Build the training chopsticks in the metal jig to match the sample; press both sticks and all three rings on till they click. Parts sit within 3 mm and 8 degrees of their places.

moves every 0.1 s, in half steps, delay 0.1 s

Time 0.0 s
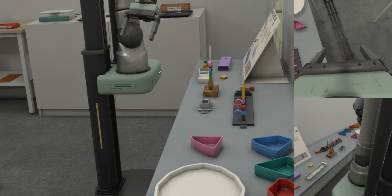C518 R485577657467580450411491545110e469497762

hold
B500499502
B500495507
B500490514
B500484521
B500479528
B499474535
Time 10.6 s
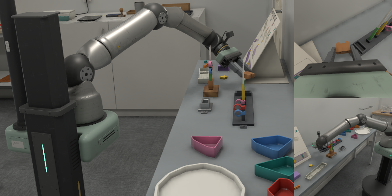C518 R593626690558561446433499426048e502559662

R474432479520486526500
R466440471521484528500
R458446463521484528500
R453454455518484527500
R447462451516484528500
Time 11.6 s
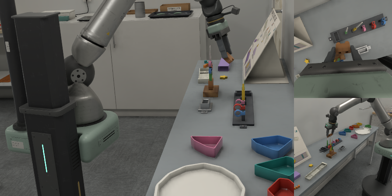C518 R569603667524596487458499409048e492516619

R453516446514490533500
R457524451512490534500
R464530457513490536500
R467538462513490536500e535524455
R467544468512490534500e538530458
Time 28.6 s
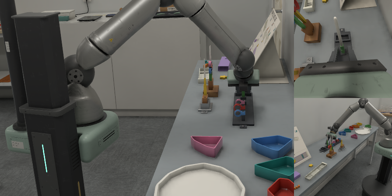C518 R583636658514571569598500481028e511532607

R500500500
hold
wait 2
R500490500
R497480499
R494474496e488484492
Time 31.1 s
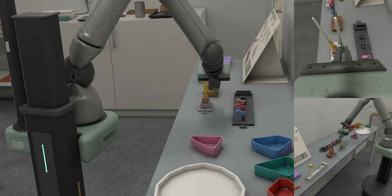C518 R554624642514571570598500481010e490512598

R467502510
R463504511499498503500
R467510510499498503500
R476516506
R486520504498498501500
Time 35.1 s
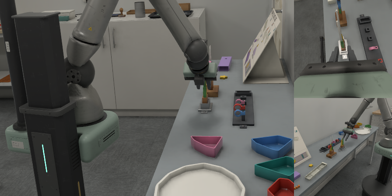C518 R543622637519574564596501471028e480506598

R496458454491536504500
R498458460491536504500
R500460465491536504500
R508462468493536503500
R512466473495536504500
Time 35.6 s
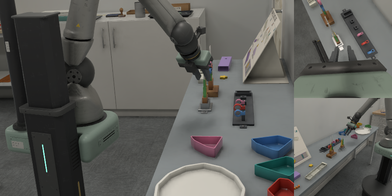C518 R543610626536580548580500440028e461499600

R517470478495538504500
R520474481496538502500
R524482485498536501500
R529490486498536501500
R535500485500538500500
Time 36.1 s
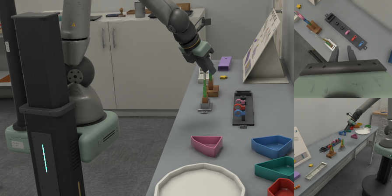C518 R548604620547582531555500416028e451497601

R538508486501538497500
R541520485501538497500
R541528483500538496500
R542540480499538494500
R540548476499536494500
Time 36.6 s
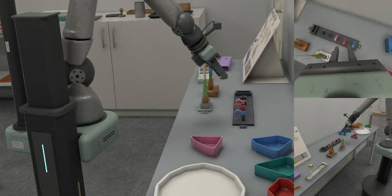C518 R559608616558581512522499402028e458498603

R538558473499536492500e569524510
R537564469498536490500e577528502
R534566468500534489500e579534492
R528564464502530488500e575536488
R519548472501520491500e557530487
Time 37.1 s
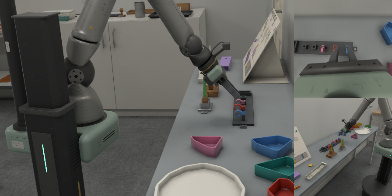C518 R569625608565576491488499401028e478505605

R512532482501512493500e537520489
R504516490e519512494
R500506496
hold
R500500500
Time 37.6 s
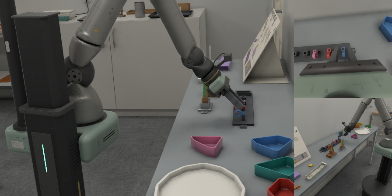C518 R572631604567573487481500402028e487510603

hold
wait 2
R503508501
R504516500
R508526499
R510530498
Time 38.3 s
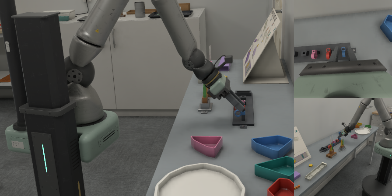C518 R572633604567573487481500402028e489511602

R510528498
R506518499
R503508501
R500504500
hold
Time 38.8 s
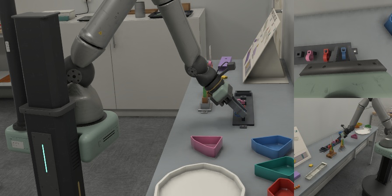C518 R574639604567573487481500402028e495515601

hold
R500500500500500500472
hold
hold
hold
hold
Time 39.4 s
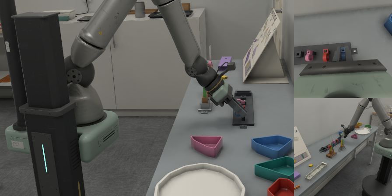C518 R574639604567573487481500402013e495515601

hold
R501488502
R501474502
R500458504500498500500
R499446509499494503500
R494438522501484506500
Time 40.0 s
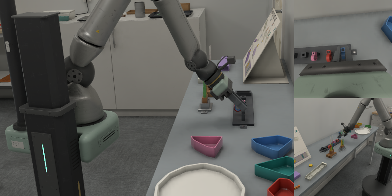C518 R574632604567573488482500402013e490512602

R491432534499476509500
R489434541499470509500
R487440547499466509500
R486446543499464507500
R484448544501464506500
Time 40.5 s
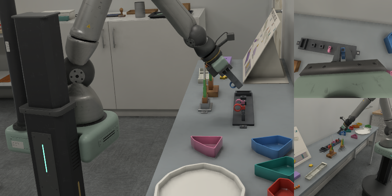C518 R571615615562578504508499400013e474504606

R484452539501464506500
R484454539500464504500
R483456536499464503500
R482460534501464502500
R481466532501464502500
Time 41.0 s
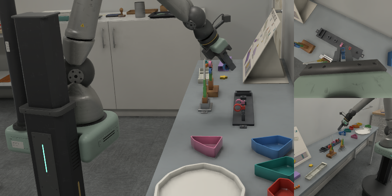C518 R566602625554581524541499409013e464500603

R482470529501464502500
R483476527502464499500
R483482522502464499500
R483486520502464499500
R482490519502464499500
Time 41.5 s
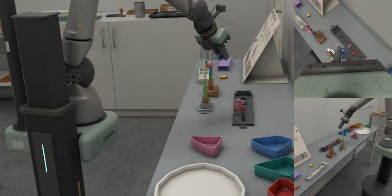C518 R562595632544581540567500426013e461499601

R483496516502464499500
R483500516504464498500
R483504516504466498500
R482506514504466498500
R481508512504464498500
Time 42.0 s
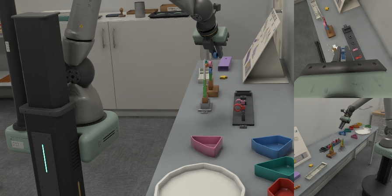C518 R557594637529579554588500453013e464499599

R482510510504466500500
R486508508504472500500
R490506507504480498500
R494504502502490499500
R498502501500496500500
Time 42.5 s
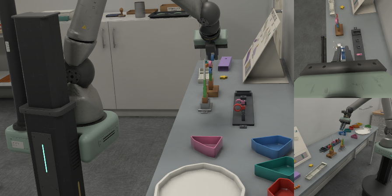C518 R553597639513576563598500480013e469501598

hold
hold
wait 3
R492500506498500501500
R482502514
R473504522496500500500
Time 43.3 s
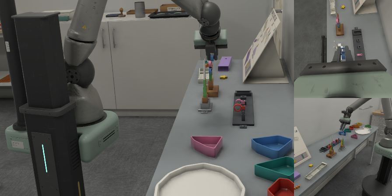C518 R552597640512577563598500481013e469501598

R471506523
R476512519496500502500
R485520511
R492530506
R496540502
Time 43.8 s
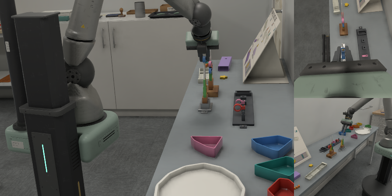C518 R545600645512579560598500480013e466500600

R500554500
R500562500
R502556499
R500544500e532514489
R500532500
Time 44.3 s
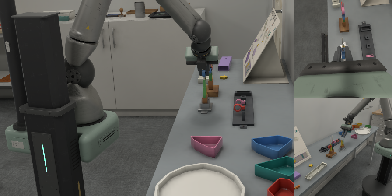C518 R545614645512579561598500481013e475504599

R499520498
R500510500
hold
R502502499
hold
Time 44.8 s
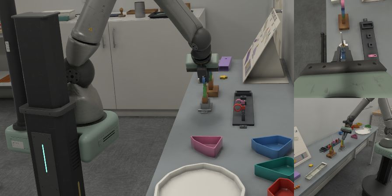C518 R545619645512579561598500481013e479505597

R500500500
hold
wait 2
R499510498
R499518498
R500522500
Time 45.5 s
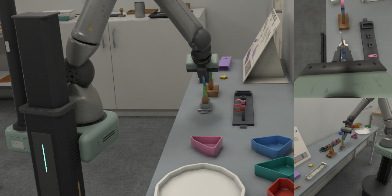C518 R545620645512579560598500481013e479506597

R500522500
R500522500
R500520500
R500514500
hold
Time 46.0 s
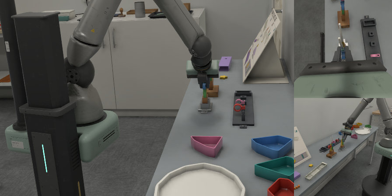C518 R545624645512578561598500481013e483508596

hold
R500508500
R500504500
R500498500
R499492498
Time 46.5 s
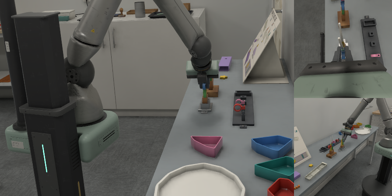C518 R545625645512578561598500481013e483508596

R499490498
hold
R501498497
hold
hold
R499504498
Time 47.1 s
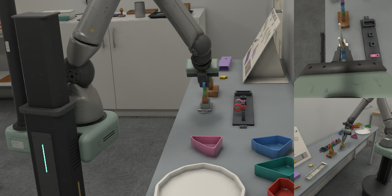C518 R545623645512578561598500481013e482507597

R499508498
hold
R499502498498500501515
R499502498
hold
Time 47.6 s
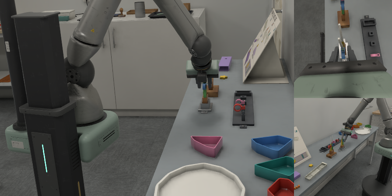C518 R545624645512578561598500480028e483508596

hold
hold
hold
R499488494
R498474486500502500500
R493460473501508497500
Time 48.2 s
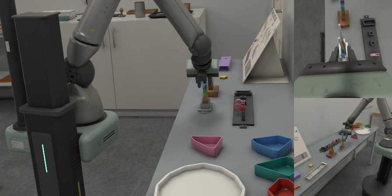C518 R545623644512579560598500480028e482507597

R491454463501516497500
R495460457501528497500
R499474457502536499500
R505488461502536499500
R510498467502536499500
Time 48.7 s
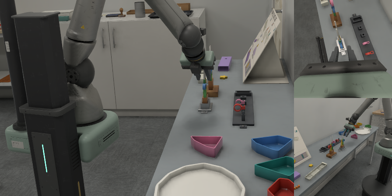C518 R544613633527578557591499458028e468501596

R517510473500538500500
R521516478500538500500
R527522482499538503500
R531524485499538503500
R536526487499538503500
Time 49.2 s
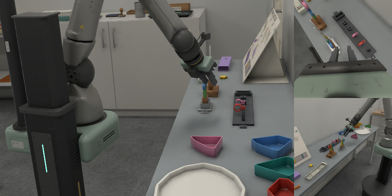C518 R550617627545578544570500429028e466500597

R537528491497536503500
R541526494496536506500
R542522495497538508500
R540518498499538507500
R540518502497536508500
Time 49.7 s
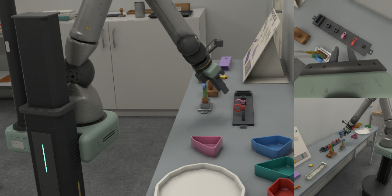C518 R560624625553581524541501409028e475504599

R539514505497536508500
R537510506498538510500
R535510511498536510500
R533512512499536507500
R531510517499536507500
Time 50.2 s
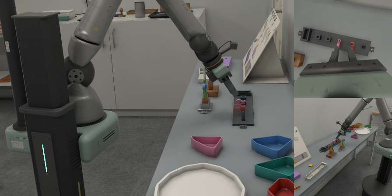C518 R571628627550586505507501400028e483508606

R528508521499536507500e525522539
R522510517499528507500
R513508516500520504500
hold
R503502501500504500500
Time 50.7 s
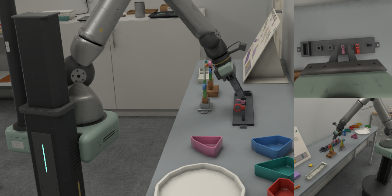C518 R576630631545589491481500402028e490513615

hold
R501500502
hold
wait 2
R502506499
R504516498
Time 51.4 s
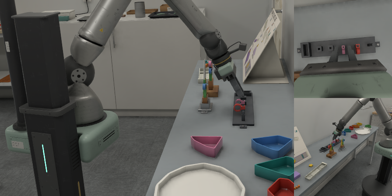C518 R577630631545589491480500402028e490514616

R506526499
R506530499
R506526498
R504516498
R502508499
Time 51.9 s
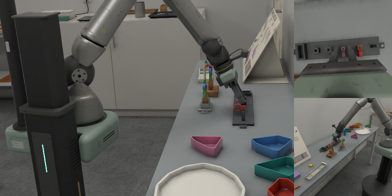C518 R578637631545589491480500402028e494517618

R502504499
hold
hold
R500500500500500500472
hold
hold
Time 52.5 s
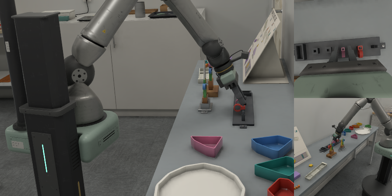C518 R578638631545589491480500402026e495518619

hold
hold
hold
R500486500
R500474500
R497474499500498500500
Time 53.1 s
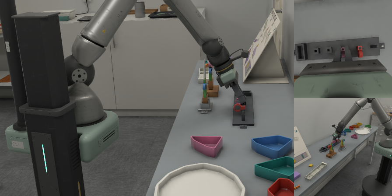C518 R578636631545589491480500402010e494517618

R495482498499494498500
R488484492500484496500
R481488491501476493500
R475490487501468491500
R471492488501466491500
